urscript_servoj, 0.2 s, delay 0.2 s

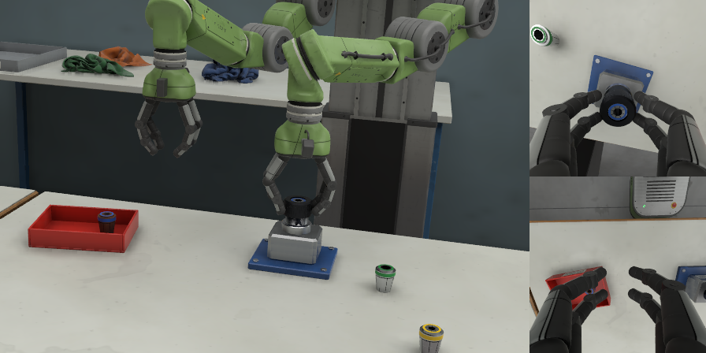R joints 25 -15 61 68 117 151 3, 442 -363 160, 0 0 -100, 0 100 0, 31, tips 18 -23 147, 18 24 147, -18 23 147, -18 -23 147. L joints -33 25 34 37 140 118 -83, 533 -99 106, 0 0 -100, 23 -97 0, 45, tips 18 30 146, 18 -30 146, -18 -30 146, -18 30 146. Torso joints 848. Base. Camera 1787 73 544, -94 -18 -30, -20 98 5
servoj([0.4285, -0.2635, 1.0703, 1.1835, 2.0452, 2.6397, 0.0459]) # right
rq_move(193) # right
set_thumb([0.018, -0.023, 0.147]) # right
set_index([0.018, 0.024, 0.147]) # right
set_middle([-0.018, 0.023, 0.147]) # right
set_ring([-0.018, -0.023, 0.147]) # right
servoj([-0.5802, 0.4288, 0.5956, 0.6472, 2.4496, 2.0559, -1.4530]) # left
rq_move(165) # left
set_thumb([0.018, 0.030, 0.146]) # left
set_index([0.018, -0.030, 0.146]) # left
set_middle([-0.018, -0.030, 0.146]) # left
set_ring([-0.018, 0.030, 0.146]) # left
set_torso([0.848])
set_base([0.000, 0.000, 0.0000])

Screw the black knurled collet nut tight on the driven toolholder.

set_middle([-0.018, 0.024, 0.147]) # right
servoj([-0.5789, 0.4620, 0.4826, 0.7597, 2.4220, 2.1071, -0.4832]) # left
rq_move(161) # left
set_thumb([0.018, 0.031, 0.147]) # left
set_index([0.018, -0.031, 0.147]) # left
set_base([0.000, 0.000, -0.0001])
